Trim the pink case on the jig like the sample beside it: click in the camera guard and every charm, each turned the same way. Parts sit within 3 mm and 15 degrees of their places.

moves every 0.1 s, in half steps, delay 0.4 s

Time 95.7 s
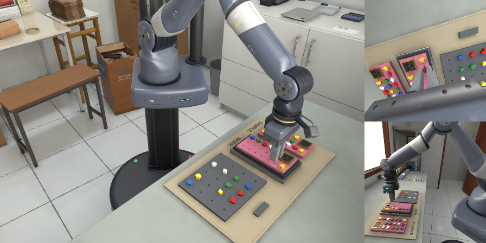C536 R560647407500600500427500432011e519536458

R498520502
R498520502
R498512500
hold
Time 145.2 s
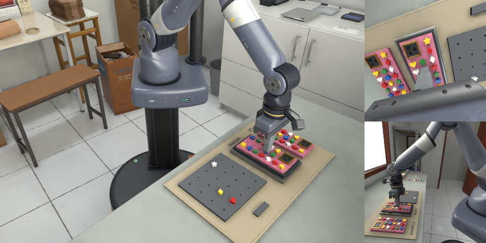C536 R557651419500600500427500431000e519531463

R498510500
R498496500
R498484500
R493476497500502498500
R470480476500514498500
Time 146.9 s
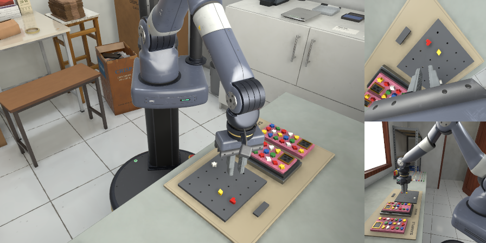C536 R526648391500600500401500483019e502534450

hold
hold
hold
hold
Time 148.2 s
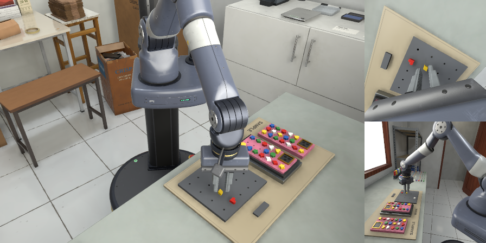C536 R520654385500600500400500502019e499539444

R498502500
hold
R498498502500500500489
hold
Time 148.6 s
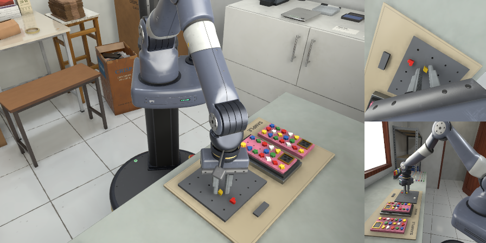C536 R520656385500600500400500499019e500540444

hold
hold
hold
R498498502500500500496
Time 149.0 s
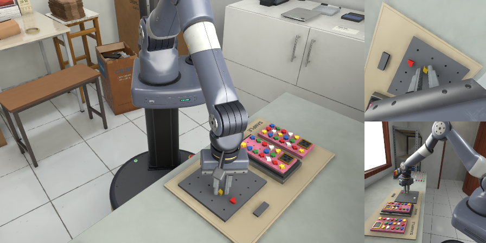C536 R520656385500600500400500499012e500540443

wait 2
R498486500
R501470504500498500500
R515454521500488500500
R532450540500476500500
R545464555500468500500
R553486564502464500500
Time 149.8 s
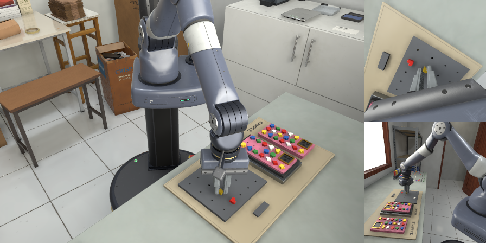C536 R520653385500600500400500499011e499538445

R556496565502464500500
R558498567500464500500
R558498567500464498500
R557500569500464498500
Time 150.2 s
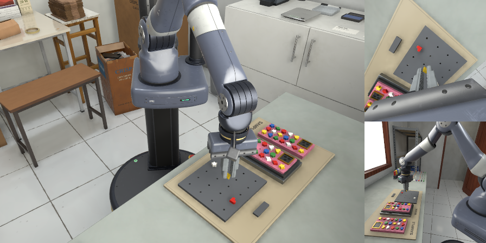C536 R527646394500600500402500481011e503531453

R556498567500464500500
R554498566500464500500
R545502555502470500500
R536506543502474500500
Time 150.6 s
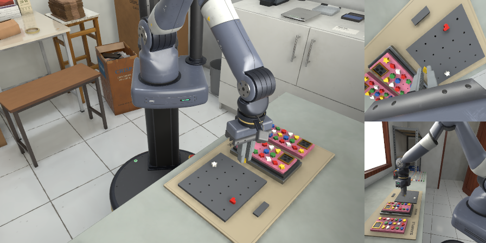C536 R540646408500600500411500455011e509528460

R520504524
R504500509500496498500
hold
hold
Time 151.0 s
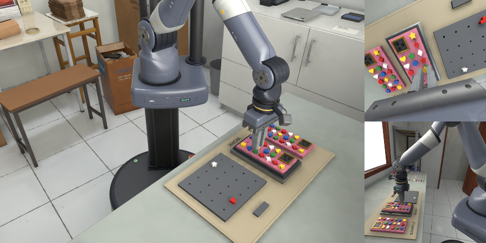C536 R552647422499600500426500432011e515527466

hold
hold
R498508500
R498518500500498500500
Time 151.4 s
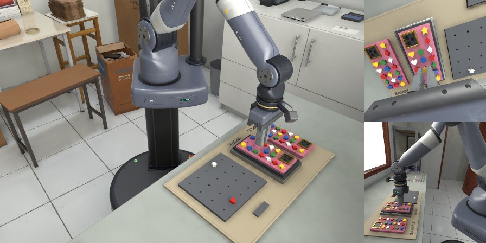C536 R553647423500600500428500431011e515527466

R498516500
R498510500
hold
hold
hold
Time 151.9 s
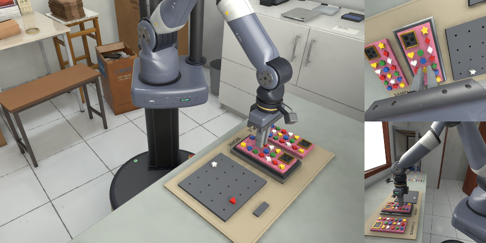C536 R553650423500600500428500431011e516528465

hold
R498500500500500500510
R498500500500500500504
hold
R498494502
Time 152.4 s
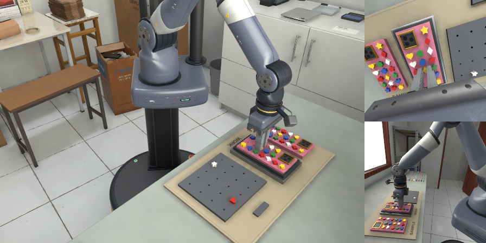C536 R553651423500600500428500430011e517529465

R498490502
R498490500
hold
hold
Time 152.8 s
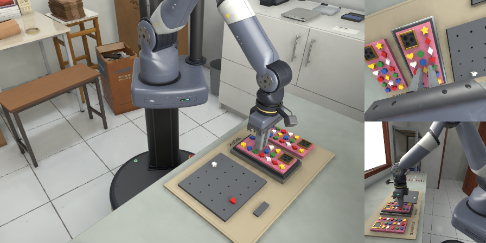C536 R553650423500600500428500430015e517529465

R498498502500500500484
hold
hold
hold
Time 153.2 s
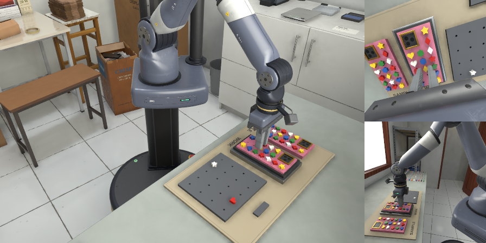C536 R553649422500600500428500430015e516528465

R498500500
R498510500
R496518501
R496520501
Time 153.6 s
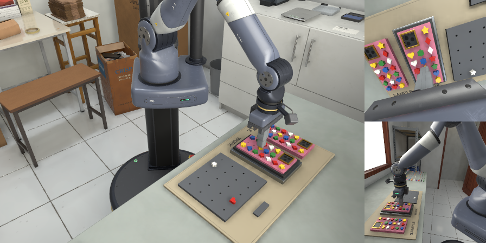C536 R553649423500600500428500430000e516528466

R497522503
R497524503
hold
hold
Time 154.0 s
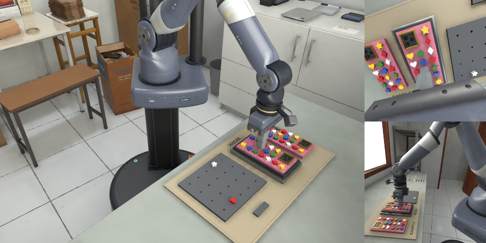C536 R553651423500600500428500430000e517529465

R496510501
R496496501
R498484500
R492476500
R467480491500498498500
R436492480500496500522
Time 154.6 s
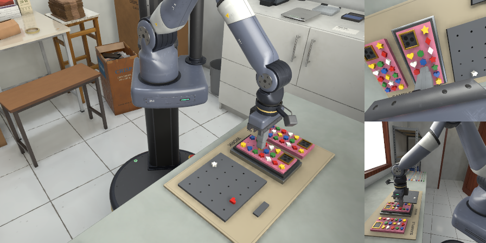C536 R553651423500600500428500430000e517529465

R422498474500494500500
R423500476500492500500
R423498476500492500500
R421498475498494500500
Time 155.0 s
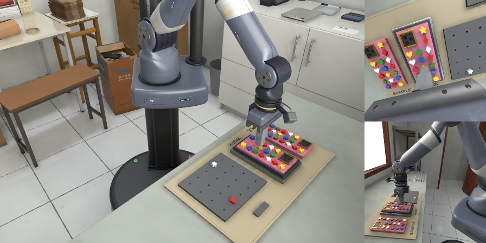C536 R546647420500600500429500429004e512526465

R422506474498494500500
R427514477500492500500
R447526485500494500500
R467534491500496502500
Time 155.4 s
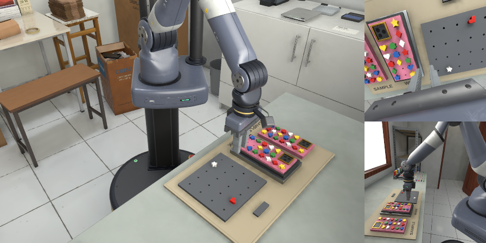C536 R530647415500600500433500426022e503524462

R485524495500496502500
hold
hold
hold
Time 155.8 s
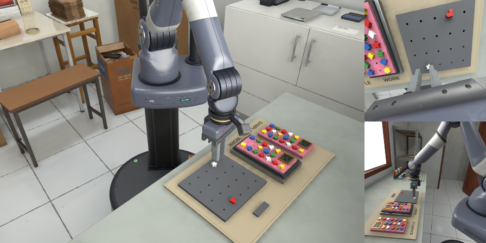C536 R518653411500600500437500423022e499526457

R498506502
R498512502500502500500
R498512502
R500508500
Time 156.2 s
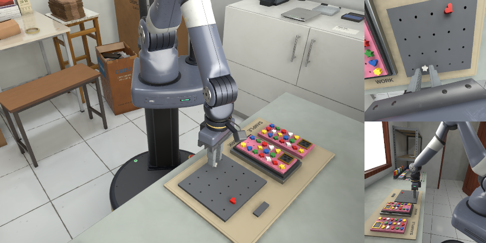C536 R518654411500600500437500422022e499527456

hold
R498500502
R498498502498500500487
hold
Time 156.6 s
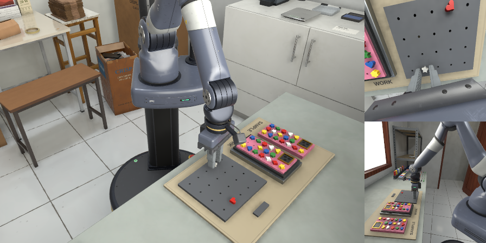C536 R518656411500600500437500423022e500528455

hold
hold
hold
hold
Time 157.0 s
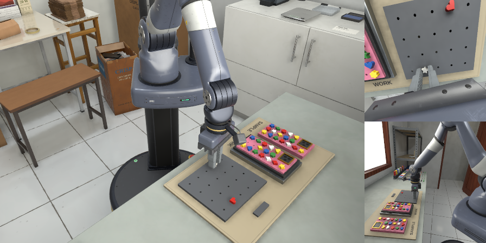C536 R518656411500600500437499423015e500528455

R498486502500500498504
R501470504
R522454514500496500500
R546450524500490500500
R569464536500488500500
R583486543502486500500
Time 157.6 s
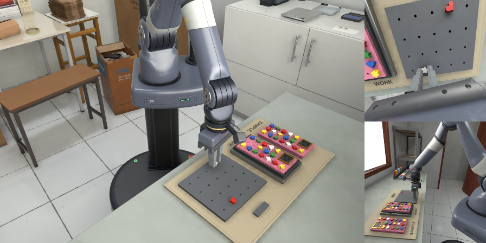C536 R519652412500600499437500422015e499526457

R590498545502486500500
R588500546500486500500
R572502537500488498500
R551506527500490498500
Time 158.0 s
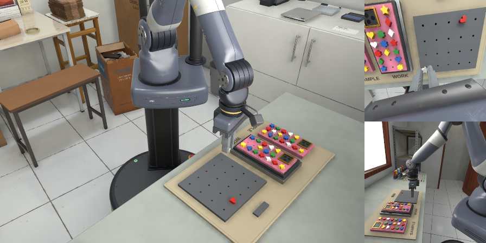C536 R535646419500600500445500417015e504523464

R524504515
R508500506
hold
R498500500
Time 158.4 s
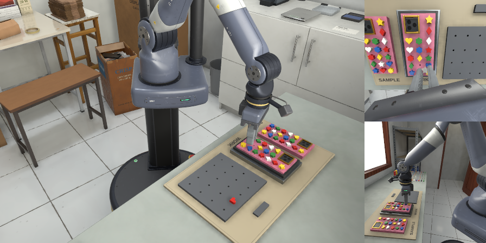C536 R548647426500600500451500413015e513524468

hold
hold
R498498498
hold
R496500499
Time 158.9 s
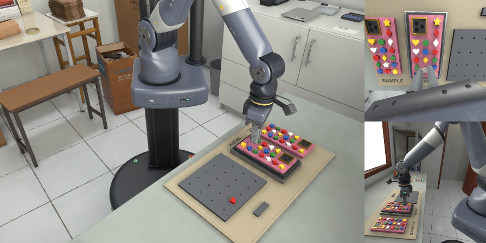C536 R549647426500600500452500412015e514525468

hold
hold
hold
R498508502500498500500
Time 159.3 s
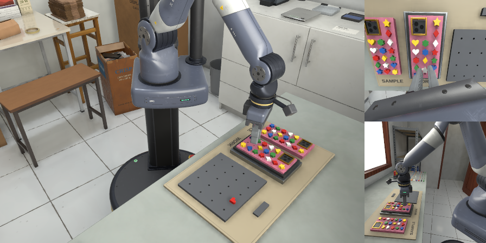C536 R549648426500600500452500412015e513525468

R498516502
R498514500
R496510501
hold
hold
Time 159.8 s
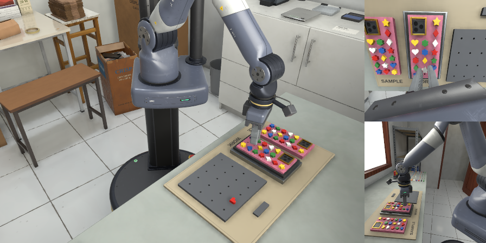C536 R549649426500600500452500412015e514526467

R498500500
hold
R498500500500500500510
R498500500500500500503
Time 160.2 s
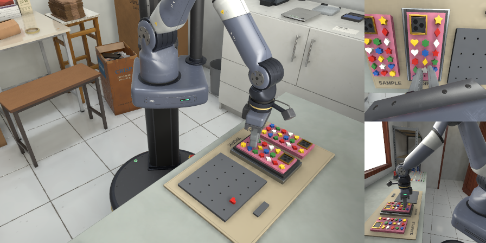C536 R549651426500600500452500412015e515526467

hold
R498496500
R498490500
R498490500
R498494502
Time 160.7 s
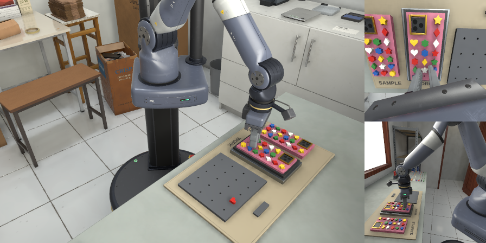C536 R549651426500600500452500412018e515526467

hold
R498498502500500500482
R498498500
hold
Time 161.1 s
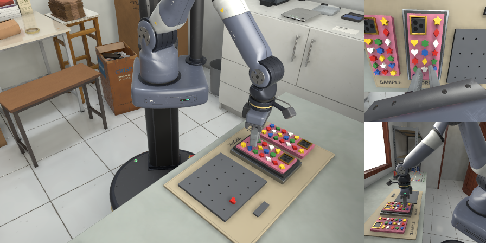C536 R549649426500600500452500412018e514526467

hold
R498504500
R497516503
R497520503
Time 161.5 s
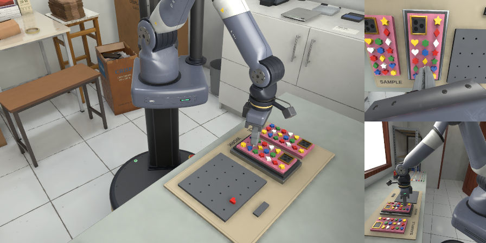C536 R549649426500600500452500412000e514526467

R497522503
R497524503
hold
hold
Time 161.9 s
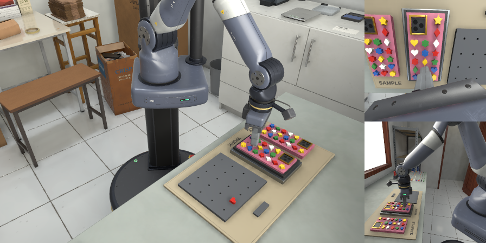C536 R549651426500600500452500412000e515526467

R497510503
R496498501
R496486501
R495476495
R483480469500504500500
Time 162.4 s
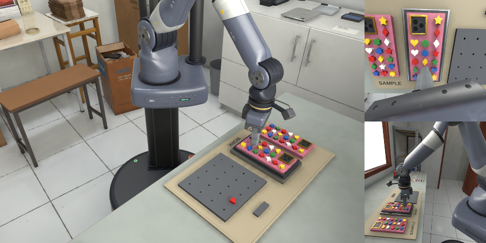C536 R549651426500600500452500412000e515526467

R469490437500506500520
R462498420500508500500
R458500415500508498500
R456498414500510500500
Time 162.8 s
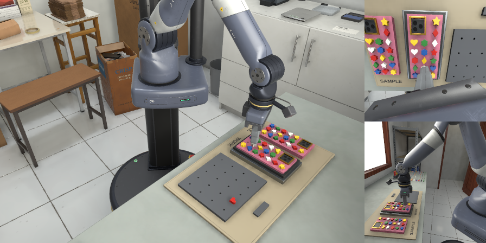C536 R547647421500600500451500413000e513525467

R458498415500510500500
R458498413498508500500
R458500415498508500500
R458506415498510500500
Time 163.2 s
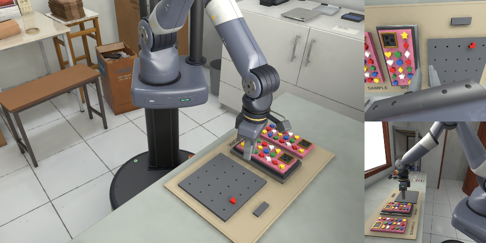C536 R539647405500600501446501416020e508530457

R463514424500510500500
R471526443500508500500
R483534469498506500500
R493522489
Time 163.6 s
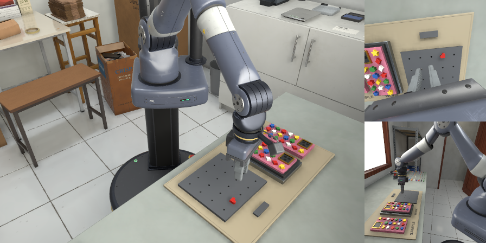C536 R530648384500600500440500420020e504537448

R498506498
hold
hold
hold
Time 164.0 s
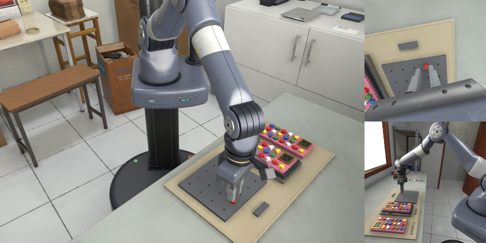C536 R527654378500600500437500422020e503544441

hold
hold
R498496502
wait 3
R500506502500502500500
R500514502500506500500
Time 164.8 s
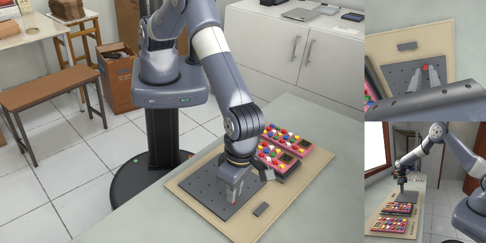C536 R527654378500600500437500422020e503544441

R498512502
R498506502
hold
R498500502
R498498500500500498488
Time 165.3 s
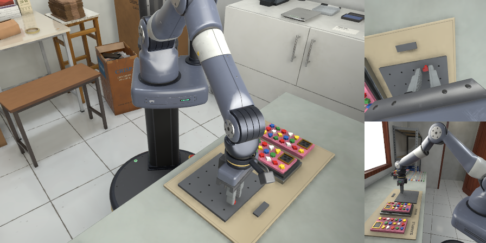C536 R527656378500600500435500424020e503545441

hold
R498498502
hold
hold
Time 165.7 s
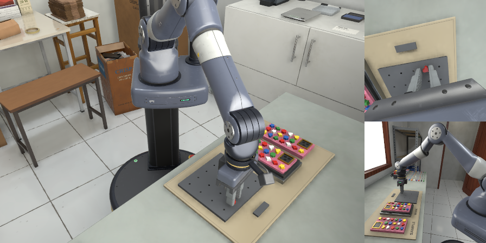C536 R527656378500600500435500424014e503546440

hold
R498484502500500500504
R499470504500502500500
R505456521500512500500
R514450542500522500500
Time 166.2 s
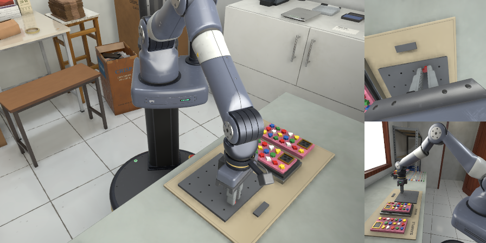C536 R527656378500600500435500424013e503546441

R520464563500530500500
R523484575500534500500
R526496578502532500500
R526498578502532500500
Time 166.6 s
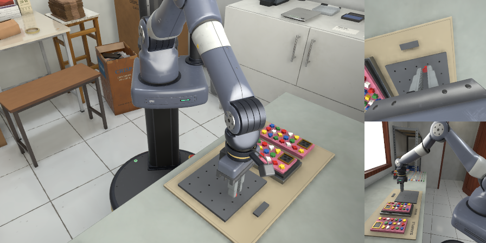C536 R529647384500600500427500432013e503539445

R526498578500534500500
R526498578500534500500
R526498578500534500500
R525498576502532498500
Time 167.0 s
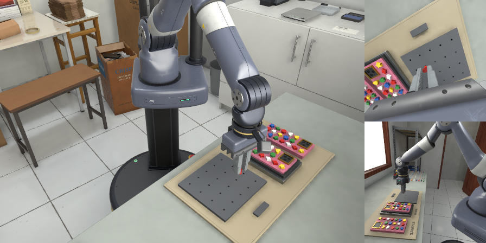C536 R534646399500600500414500450013e506531454

R528498578502534498500
R525500576500532500500
R522502569500530500500
R516506552500524500500
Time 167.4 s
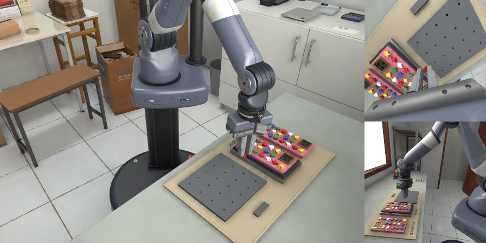C536 R541646417500600500403500476013e508525463

R509504529502514500500
hold
hold
hold
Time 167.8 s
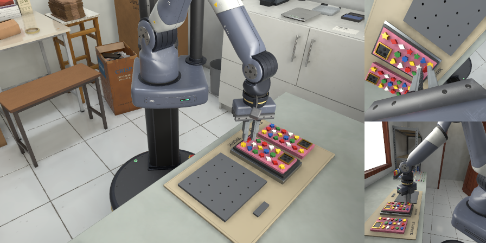C536 R545647429500600499400500495013e511522470

hold
R498508500500498500500
R498516500
R498516500
R498510500
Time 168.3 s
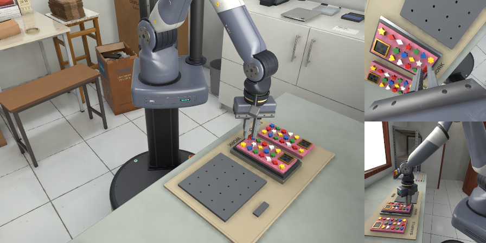C536 R546647431500600500400500497013e512522470

hold
hold
hold
R498500502500500500510
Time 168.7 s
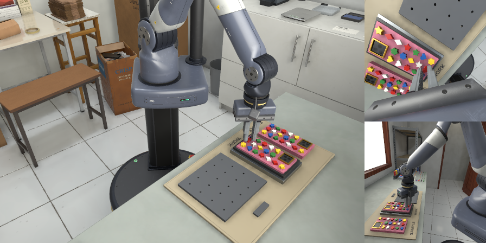C536 R546651430500600500400500496013e513524469

R498500502500500500503
R498496500
R498492500
R496490501
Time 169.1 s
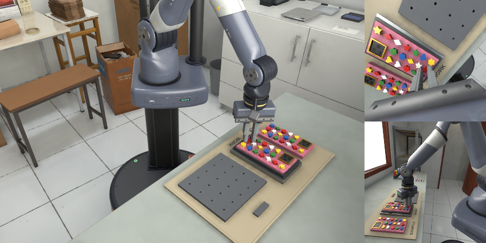C536 R546651430500600500400500496015e513524469

R496492501
hold
hold
R498498502500500498483
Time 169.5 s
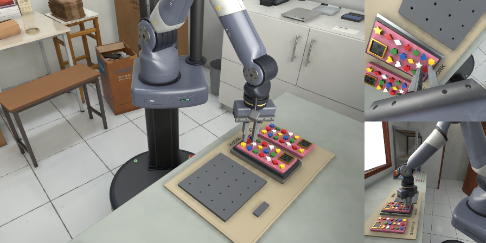C536 R546650431500600500400500496016e513524469

hold
hold
hold
R498500500
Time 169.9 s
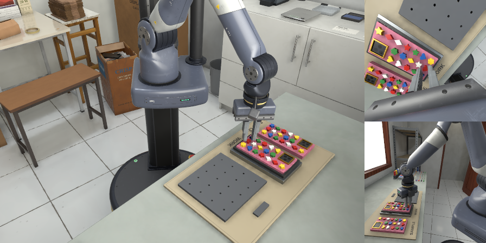C536 R546649430500600500400500496016e512523469

R496510501
R496520501
R496520501
R498522500
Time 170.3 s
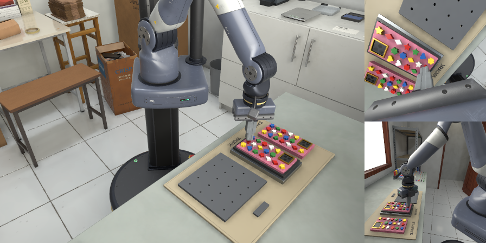C536 R546649431500600500400500496000e512523469

hold
hold
R498510500
R498496500
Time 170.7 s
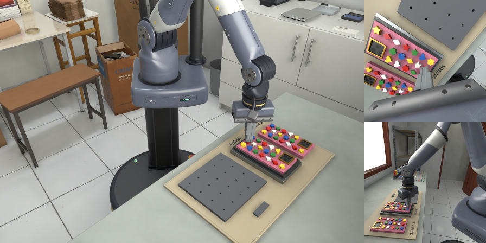C536 R546651431501600500400501496000e513524468

R498484500
R498470500500498500500
R500454498498488500500
R503442495498476500540
